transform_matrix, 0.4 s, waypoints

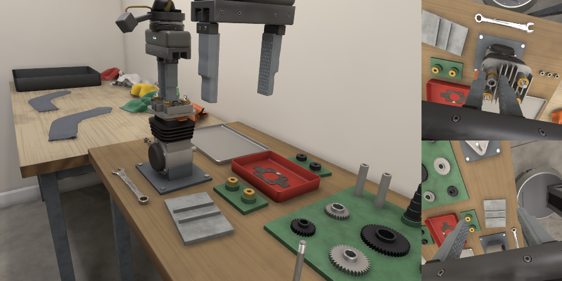R 444 -298 266, 0 0 -100, -100 -6 0, 76. L 457 -33 202, 0 0 -100, -4 100 0, 21. Base. Camera 235 -590 339, 47 80 -37, 87 -49 3
right matrix: 0.059 -0.998 0.000 0.444 -0.998 -0.059 0.000 -0.298 0.000 0.000 -1.000 0.266; gripper: 0.076
left matrix: -0.999 -0.038 0.000 0.457 -0.038 0.999 0.000 -0.033 0.000 0.000 -1.000 0.202; gripper: 0.021
base: 0.000 0.000 0.000

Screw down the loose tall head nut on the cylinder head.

right matrix: 0.058 -0.998 0.001 0.444 -0.998 -0.058 0.000 -0.298 0.000 -0.001 -1.000 0.266
left matrix: -0.968 -0.250 -0.001 0.457 -0.250 0.968 0.002 -0.032 0.001 0.002 -1.000 0.202; gripper: 0.027
